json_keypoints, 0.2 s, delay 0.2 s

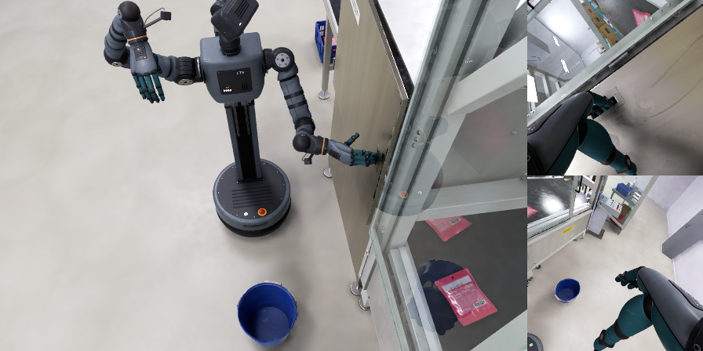R 332 -226 1389, -2 12 -99, 100 4 -1, 96, tips 15 -12 123, 21 106 124, 4 106 125, -13 107 122, -28 104 102. L 481 419 1128, -35 94 -7, -94 -35 4, 96, tips 15 12 123, 21 -104 125, 4 -104 125, -12 -103 122, -28 -104 102. Camera 1382 34 2360, -56 2 -83, 11 99 -5
{"right": {"points": [334.5, -241.2, 1508.0, 274.2, -228.8, 1389.8, 390.1, -224.1, 1388.1], "thumb": [14.9, -12.0, 123.1], "index": [21.1, 105.6, 124.2], "middle": [3.9, 106.3, 125.3], "ring": [-12.6, 106.7, 121.6], "little": [-28.2, 104.3, 102.2]}, "left": {"points": [522.7, 306.7, 1136.7, 426.7, 398.9, 1130.5, 535.5, 438.9, 1126.2], "thumb": [15.2, 12.1, 123.0], "index": [21.5, -103.9, 124.9], "middle": [4.1, -104.2, 125.3], "ring": [-12.3, -103.2, 122.5], "little": [-28.1, -104.4, 102.2]}}

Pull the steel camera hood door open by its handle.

{"right": {"points": [333.7, -242.3, 1508.0, 273.4, -229.8, 1389.8, 389.3, -225.2, 1388.1]}, "left": {"points": [510.3, 275.2, 1136.6, 420.5, 370.4, 1130.5, 519.1, 405.5, 1126.6], "thumb": [15.0, 12.0, 123.1], "index": [20.7, -85.2, 129.1], "middle": [4.5, -87.0, 126.4], "ring": [-11.0, -96.5, 123.7]}}
